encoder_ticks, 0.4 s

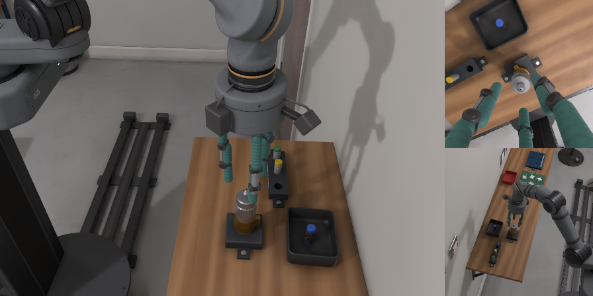R joints -9 40 39 82 -17 69 113, 584 -195 151, 2 2 -100, 25 -97 -2, 54. Torso joints 808. Camera 569 -668 637, -4 75 -66, 100 6 0
1950,2509,2493,2979,1856,2831,3339,54,808

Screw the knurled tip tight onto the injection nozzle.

1984,2586,2406,3077,2073,2815,3118,54,808
